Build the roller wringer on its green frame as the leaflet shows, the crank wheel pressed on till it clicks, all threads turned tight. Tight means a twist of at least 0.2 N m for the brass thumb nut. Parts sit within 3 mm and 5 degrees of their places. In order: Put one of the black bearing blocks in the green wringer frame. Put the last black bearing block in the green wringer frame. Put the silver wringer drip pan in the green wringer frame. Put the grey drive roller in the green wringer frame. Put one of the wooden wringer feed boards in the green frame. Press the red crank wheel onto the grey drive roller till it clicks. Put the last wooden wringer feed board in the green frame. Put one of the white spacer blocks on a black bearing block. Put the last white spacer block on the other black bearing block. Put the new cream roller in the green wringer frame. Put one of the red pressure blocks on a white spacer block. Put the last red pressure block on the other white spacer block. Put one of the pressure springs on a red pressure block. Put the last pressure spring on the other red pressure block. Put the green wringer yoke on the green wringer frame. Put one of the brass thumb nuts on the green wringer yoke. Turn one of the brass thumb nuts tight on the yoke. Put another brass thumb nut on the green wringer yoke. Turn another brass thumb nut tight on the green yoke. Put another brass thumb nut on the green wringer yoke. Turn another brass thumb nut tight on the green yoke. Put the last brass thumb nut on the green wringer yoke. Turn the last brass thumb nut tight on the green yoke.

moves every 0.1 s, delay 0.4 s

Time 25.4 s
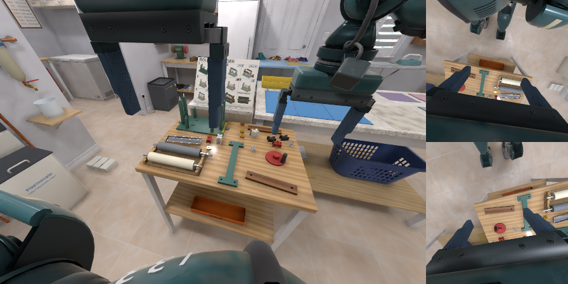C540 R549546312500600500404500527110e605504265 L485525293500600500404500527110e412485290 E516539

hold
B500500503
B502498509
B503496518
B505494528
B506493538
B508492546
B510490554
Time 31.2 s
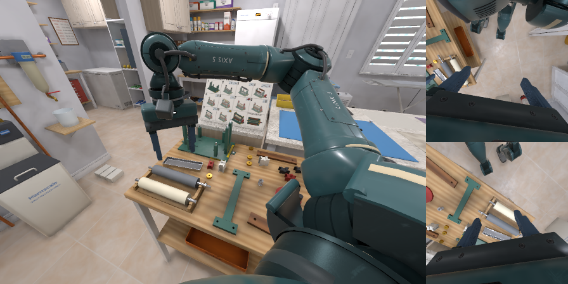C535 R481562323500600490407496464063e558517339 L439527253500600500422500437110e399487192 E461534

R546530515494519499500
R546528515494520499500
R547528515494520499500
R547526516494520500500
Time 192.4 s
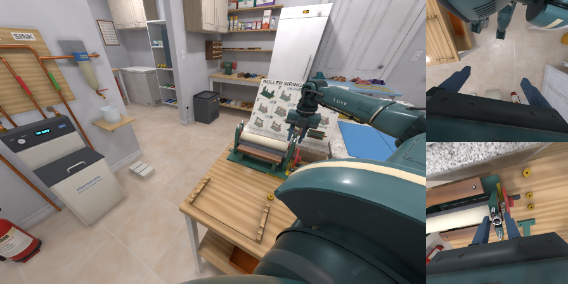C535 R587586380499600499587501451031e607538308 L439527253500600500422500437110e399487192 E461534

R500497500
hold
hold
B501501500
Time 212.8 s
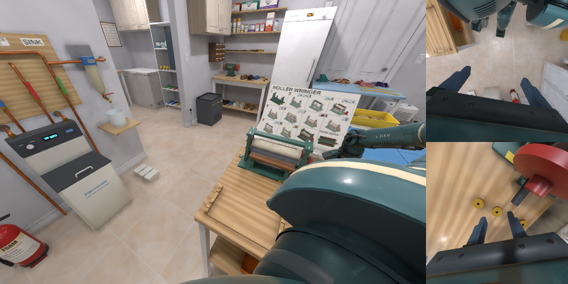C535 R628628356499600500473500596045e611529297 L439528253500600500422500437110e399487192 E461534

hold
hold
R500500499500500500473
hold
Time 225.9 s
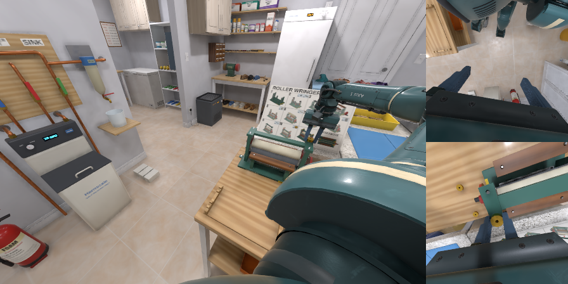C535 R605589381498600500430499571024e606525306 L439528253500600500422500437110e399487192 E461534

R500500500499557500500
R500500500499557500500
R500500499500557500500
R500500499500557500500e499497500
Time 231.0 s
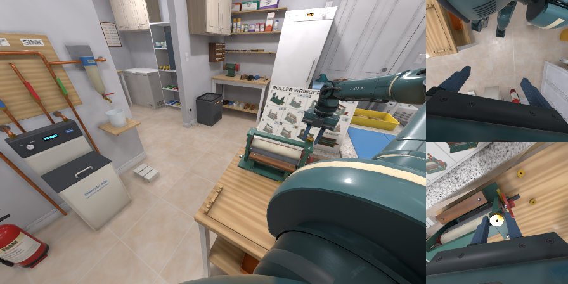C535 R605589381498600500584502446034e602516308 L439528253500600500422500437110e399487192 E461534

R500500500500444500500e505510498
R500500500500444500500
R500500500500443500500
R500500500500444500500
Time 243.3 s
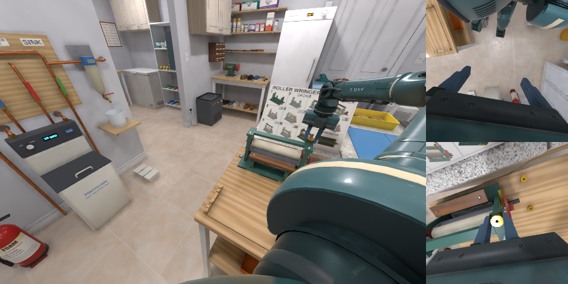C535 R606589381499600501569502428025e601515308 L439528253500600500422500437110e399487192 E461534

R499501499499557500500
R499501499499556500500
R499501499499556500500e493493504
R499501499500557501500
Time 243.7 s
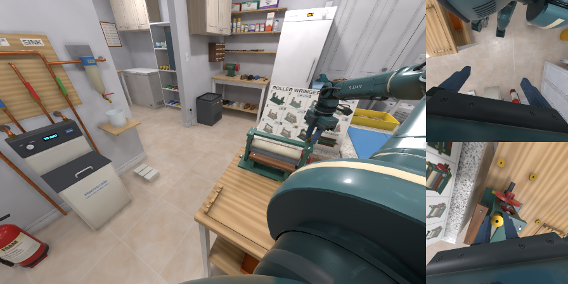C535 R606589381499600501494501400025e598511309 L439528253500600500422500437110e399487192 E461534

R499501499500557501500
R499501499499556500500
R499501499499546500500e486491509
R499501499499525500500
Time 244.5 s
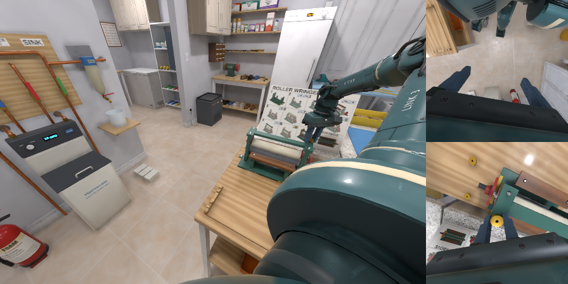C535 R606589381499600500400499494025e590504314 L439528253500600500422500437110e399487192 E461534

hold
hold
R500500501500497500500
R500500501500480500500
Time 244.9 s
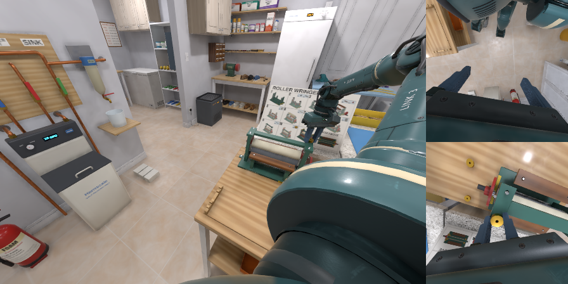C535 R605590380498600500400498495033e590504314 L439528253500600500422500437110e399487192 E461534

R500500500500460500500
R501500500500448500500
R500500500500446500500
R500499501501446500500
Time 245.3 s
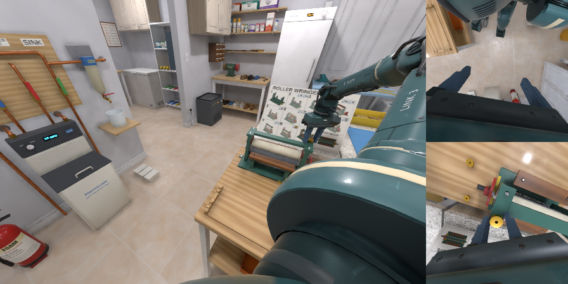C535 R605590381498600500401498484033e591505313 L439528253500600500422500437110e399487192 E461534

R500500500501446500500
R500500500500445499500
R500500500500446499500
R500500500500446500500
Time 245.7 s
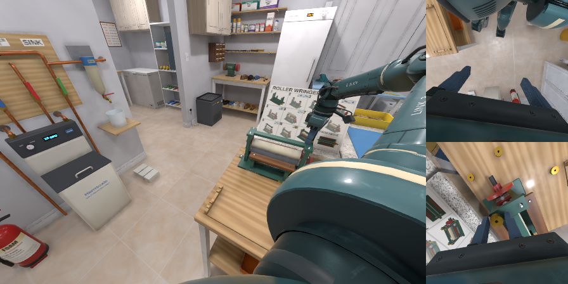C535 R605589381498600500440499420033e595509311 L439528253500600500422500437110e399487192 E461534

R500500500500445500500
R500500500500446500500
R500500500501446500500
R501500500500446500500
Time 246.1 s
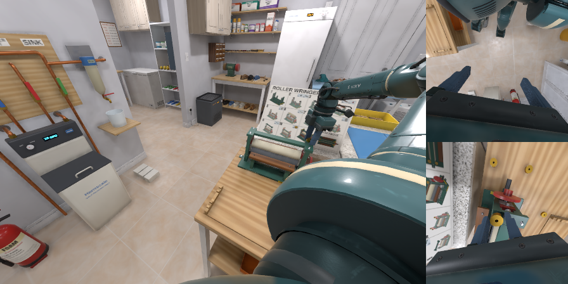C535 R605589381498600500516501401033e599512309 L439528253500600500422500437110e399487192 E461534

R500500500500446500500
R500500500500446500500
R500500500500445500500
R500500500500446500500
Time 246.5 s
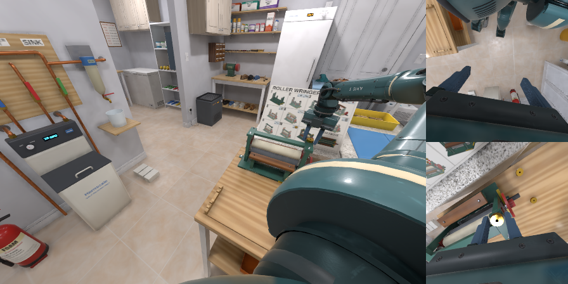C535 R605589381498600500582502442033e602516308 L439528253500600500422500437110e399487192 E461534

R500500500500446500500
R500500500500445500500
R500500500500446500500e504509499
R500500500500446500500
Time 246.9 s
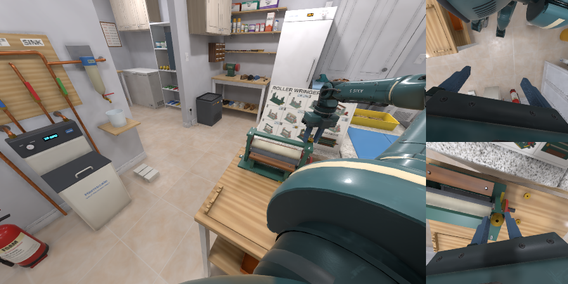C535 R605589381498600500598502517033e603519307 L439528253500600500422500437110e399487192 E461534

R500501500500446500500
R500500500500446500500
R500500500500445500500
R500500500500445500500
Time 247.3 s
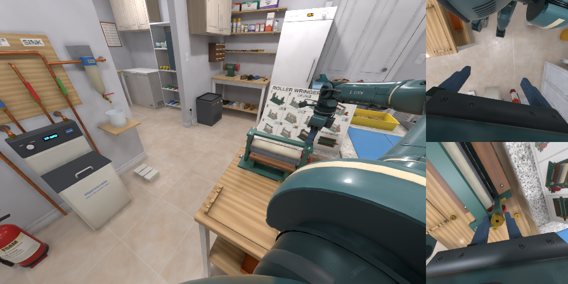C535 R605589381498600500557501582033e605522307 L439528253500600500422500437110e399487192 E461534

R500500500500446500500
R500500500500446500500
R500500500500448500500
R500500500500466500500
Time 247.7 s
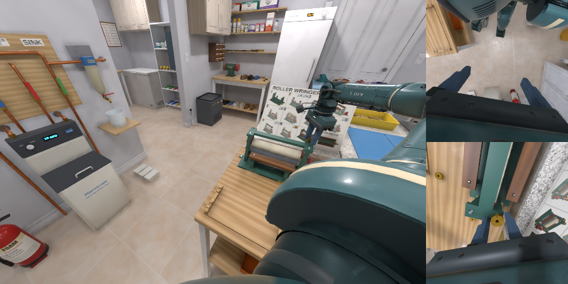C535 R605589381499600500481500598033e605524307 L439528253500600500422500437110e399487192 E461534

R500500500500486500500
hold
hold
R500500500500500500484
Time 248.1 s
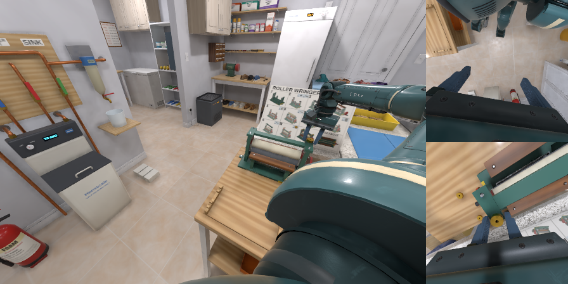C535 R605589381499600500423499564033e606525306 L439528253500600500422500437110e399487192 E461534

hold
hold
hold
R500500500500503500500
R500500500500520500500
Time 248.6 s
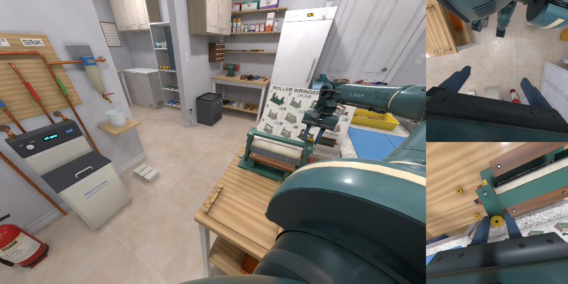C535 R605589381499600500421499562029e606525306 L439528253500600500422500437110e399487192 E461534

R500500500500540500490e500500500
R500500500500551500500
R500500500500554500500
R500500500500554500500
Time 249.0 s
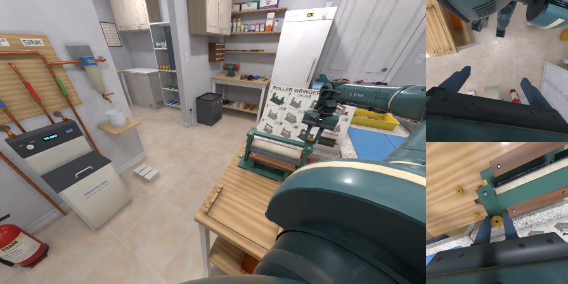C535 R605589381499600500424499566025e606525306 L439528253500600500422500437110e399487192 E461534

R500500500500554500500
R500500500500554500500
R500500499500554501500
R500500499500554501500
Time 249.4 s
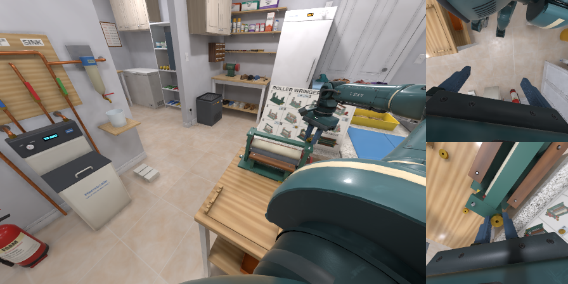C535 R605589381499600500488500599025e605523307 L439528253500600500422500437110e399487192 E461534

R500500499499554500500
R500500499499554500500e498496501
R500500500500554500500
R500500500500554500500
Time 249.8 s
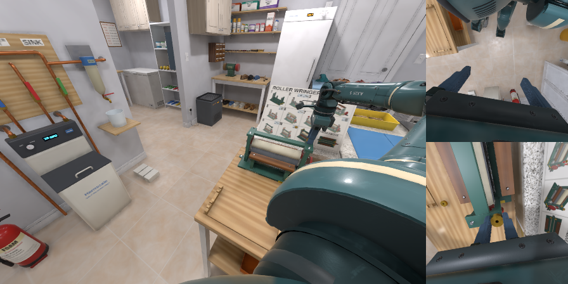C535 R605589381498600500562501578025e604521307 L439528253500600500422500437110e399487192 E461534

R499500500500553500500
R499500499500545500500
R499500499500535500500
R499500499500530500500
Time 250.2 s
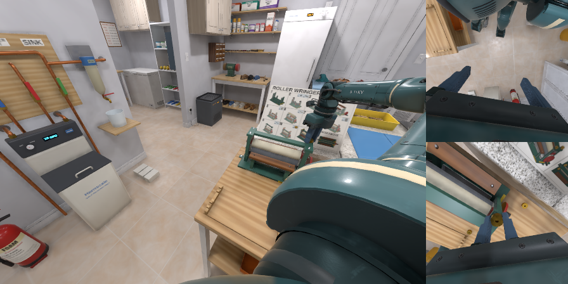C535 R605590381498600500599502511024e603519307 L439528253500600500422500437110e399487192 E461534

R499500500500529500500
R499500500500529501500
R499500499500529501500
R499500499500523501500
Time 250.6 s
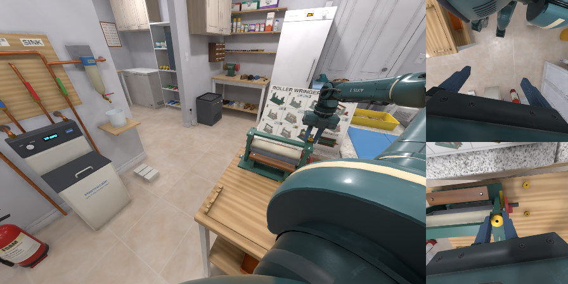C535 R605590381498600501588502452024e602516308 L439528253500600500422500437110e399487192 E461534

R499500499500515500500e501501500
R500500500500497500500e500501500
hold
hold
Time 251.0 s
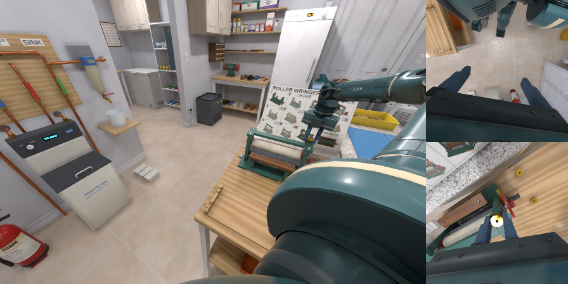C535 R605590381499600501561501421024e601514308 L439528253500600500422500437110e399487192 E461534

hold
hold
R500500500500505500500
R500500500500511500500
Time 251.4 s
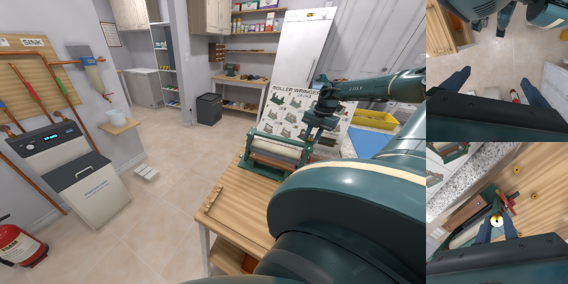C535 R606589381499600501560501420024e601514308 L439528253500600500422500437110e399487192 E461534

R500500500500515500500
R500500500500515500500
R500500500500510500500
hold
hold
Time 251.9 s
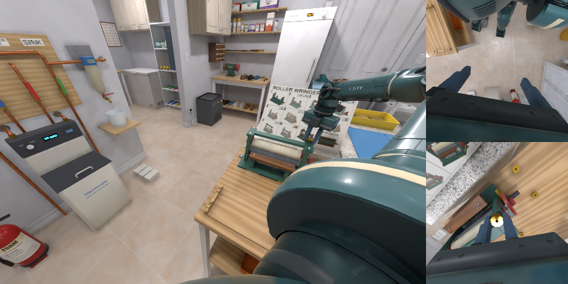C535 R605589381499600501553501415024e600514309 L439528253500600500422500437110e399487192 E461534

R500500500500502500511
hold
hold
hold
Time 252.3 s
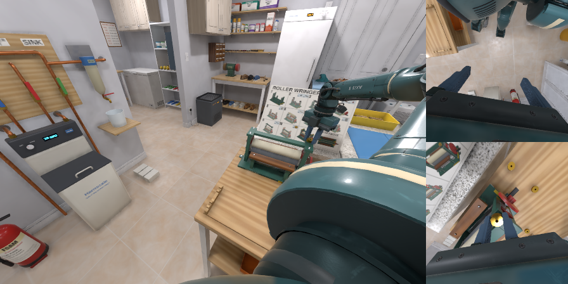C535 R605589381499600501544501410024e600513309 L439528253500600500422500437110e399487192 E461534

hold
hold
R500488500
R500477500
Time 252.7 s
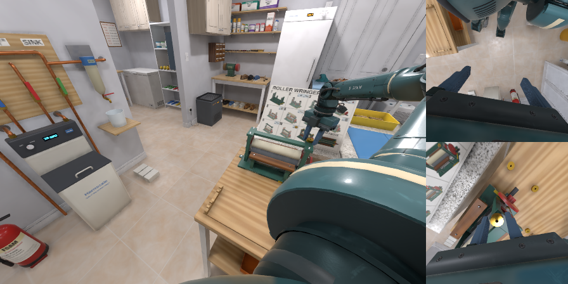C535 R605589381499600501542501409035e600513309 L439528253500600500422500437110e399487192 E461534

R500473500
R500479500
R501488500
R500496500
hold
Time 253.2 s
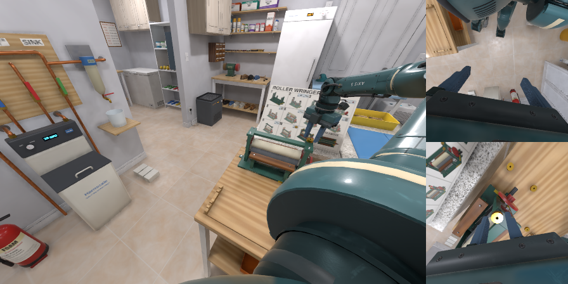C535 R605583381499600501542501409035e599510308 L439528253500600500422500437110e399487192 E461534

R500500500
R501499500500499500515
R504493499500495500500
R508488499500488500500
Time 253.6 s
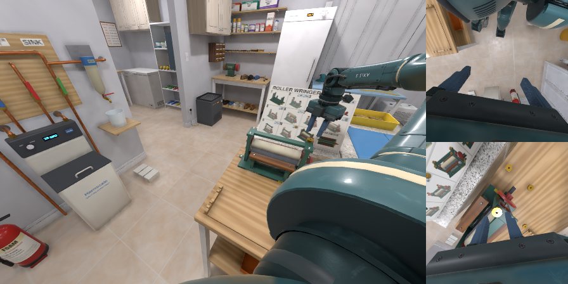C535 R606579381499600501542501409035e599509307 L439528253500600500422500437110e399487192 E461534

R515495497500478500500
R520507496500469500500
R523514496500465500500
R524514496500464500500
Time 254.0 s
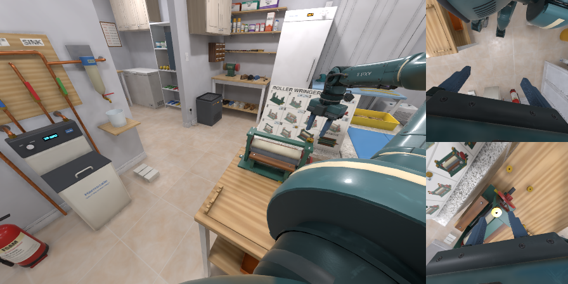C535 R607576380499600501549501413050e599509307 L439528253500600500422500437110e399487192 E461534

R523514495500464499500
R523514495500465499500
R523514496500465499500
R523514496500465500500
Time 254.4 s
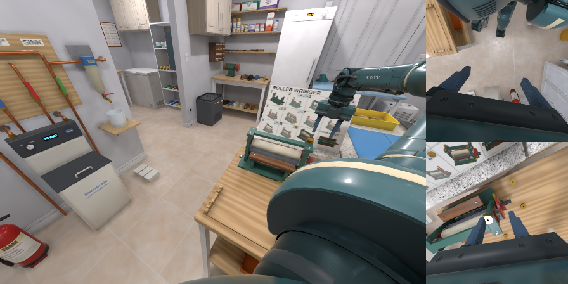C535 R616580379498600501584502446050e602514306 L439528253500600500422500437110e399487192 E461534

R523513496500465500500
R523515496500464499500
R522521496500465499500
R521529496500468499500
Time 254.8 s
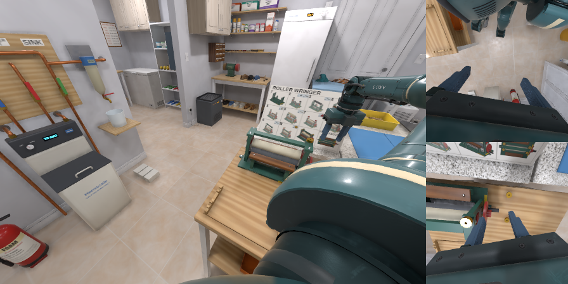C535 R626586377498600501600502494050e605520306 L439528253500600500422500437110e399487192 E461534

R514538497500478500500
R507544499500488500500
R503545500
R501542500
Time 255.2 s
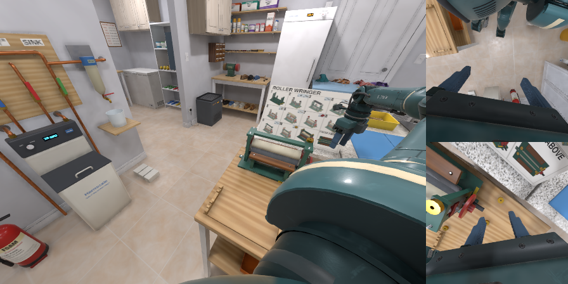C535 R635595375499600501590501543050e606527308 L439528253500600500422500437110e399487192 E461534

R500534499
R500525500
R500513500
hold
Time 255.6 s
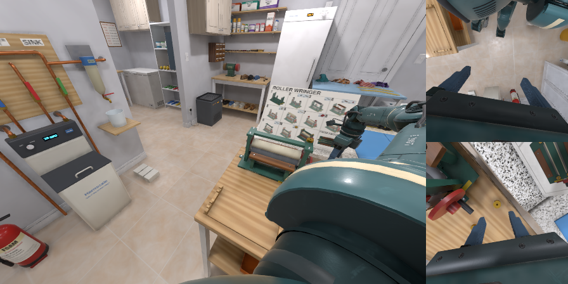C535 R637614375498600501585501552050e605535312 L439528253500600500422500437110e399487192 E461534

hold
hold
R500500500
hold
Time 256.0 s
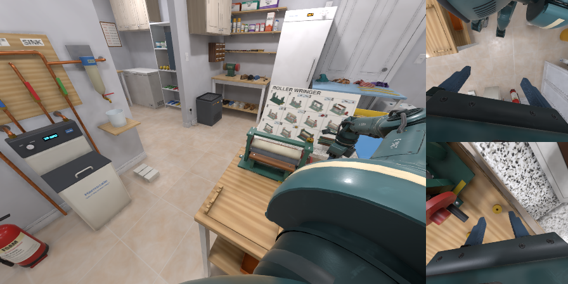C535 R637621375499600501585501552050e604538314 L439528253500600500422500437110e399487192 E461534

hold
R500511500499500500500
R500521500
R500528500
R501528500
R500525500
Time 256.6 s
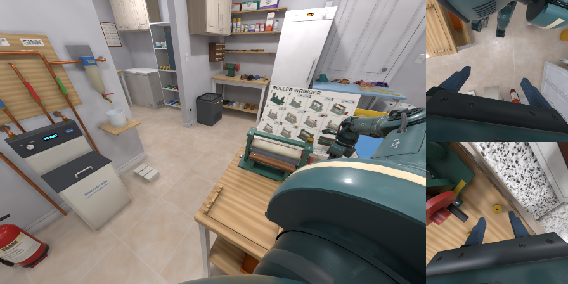C535 R637622375499600501585501552050e603539314 L439528253500600500422500437110e399487192 E461534

R500518500
R500510500
hold
hold
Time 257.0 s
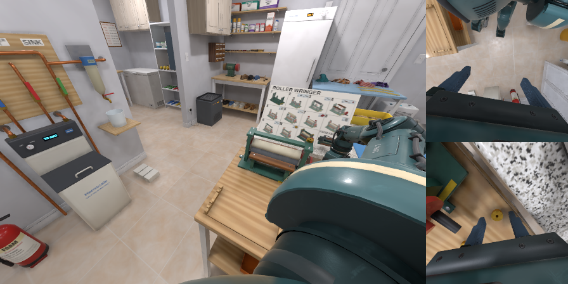C535 R637633375499600500585501552050e600547318 L439528253500600500422500437110e399487192 E461534

R500500500500501500467
R500500500
hold
hold
hold
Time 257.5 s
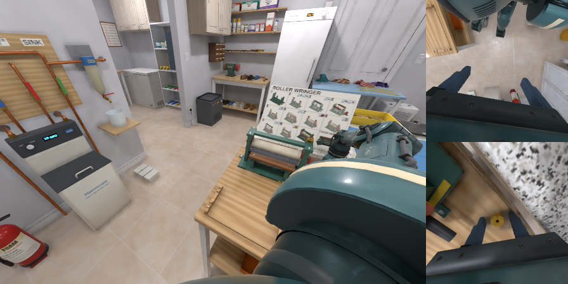C535 R637636375499600500585501552050e599549319 L439528253500600500422500437110e399487192 E461534

hold
hold
hold
R500486500
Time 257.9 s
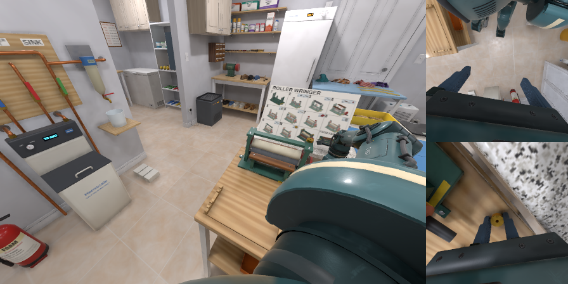C535 R637636375499600500586501551024e599549319 L439528253500600500422500437110e399487192 E461534

R500471500500500500490
R501455500
R500448500
R500445501
R500445500
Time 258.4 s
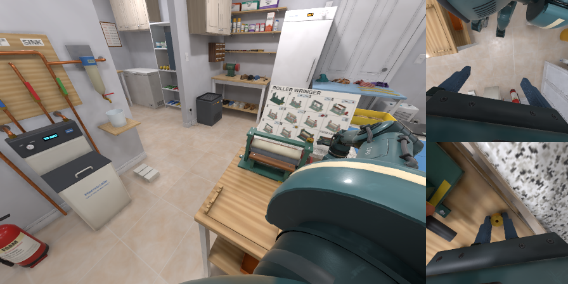C535 R637632375499600500586501551024e601544317 L439528253500600499422500437110e399487192 E461534

R500444500e506482487
R498445501500499500500
R489449505500495500500
R479456509500491500500
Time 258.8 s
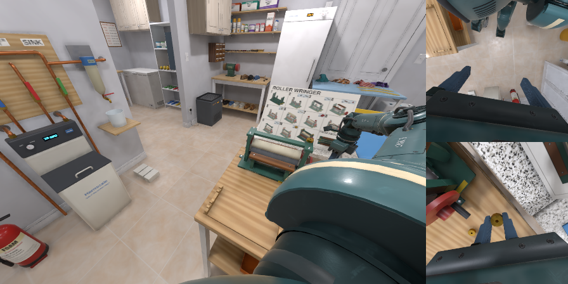C535 R637611375499600500586501552024e605532311 L439528253500600500422500437110e399487192 E461534

R465472515500486500500
R454487520500482500500
R449496522499480500500
R448499522499479501500
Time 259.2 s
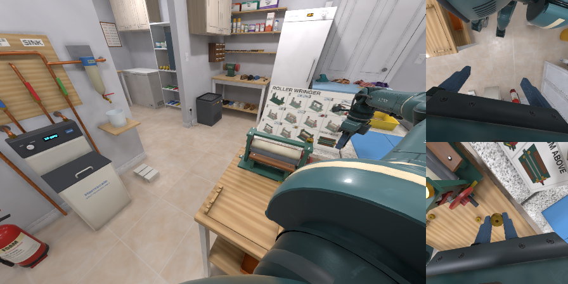C535 R634588376499600500583501556024e606526307 L439528253500600500422500437110e399487192 E461534

R449500522500479501500
R448500522501479500500
R451500521500480500500e488540523
R456500519500482500500e482560530
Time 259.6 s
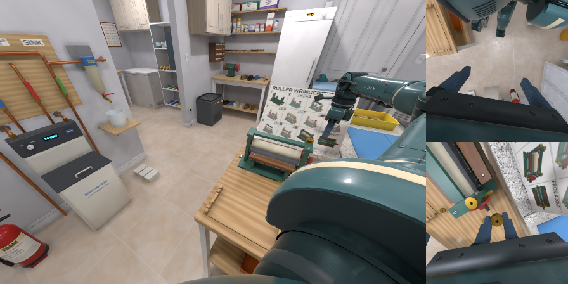C535 R616582384500600499566501575024e603527311 L439528253500600500422500437110e399487192 E461534

R457501519500483501500e470559532
R452499521500482501500
R449498522500480500500
R448498522500479499500
